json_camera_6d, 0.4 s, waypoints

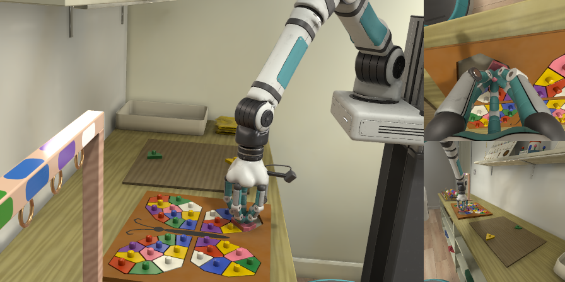R 77 180 1211, -7 95 29, -93 4 -37, 8, tips 0 -12 147, 12 -4 147, 7 10 147, -7 9 147, -11 -4 146. Base. Camera 1313, 7 -96 -28
{"arm": {"position": [0.077, 0.180, 1.211], "rotation": [0.370, 0.296, -0.881, -0.926, 0.042, -0.375], "gripper": 0.008, "thumb": [0.000, -0.012, 0.147], "index": [0.012, -0.004, 0.147], "middle": [0.007, 0.010, 0.147], "ring": [-0.007, 0.009, 0.147], "little": [-0.011, -0.004, 0.146]}, "base": [0.000, 0.000, 0.000]}

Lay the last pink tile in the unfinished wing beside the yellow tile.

{"arm": {"position": [0.076, 0.188, 1.211], "rotation": [0.369, 0.295, -0.881, -0.926, 0.041, -0.374], "gripper": 0.000, "thumb": [0.000, 0.000, 0.140], "index": [-0.006, 0.002, 0.135], "middle": [-0.002, -0.005, 0.136], "ring": [0.004, -0.007, 0.134], "little": [0.007, 0.001, 0.135]}, "base": [0.000, 0.000, 0.000]}
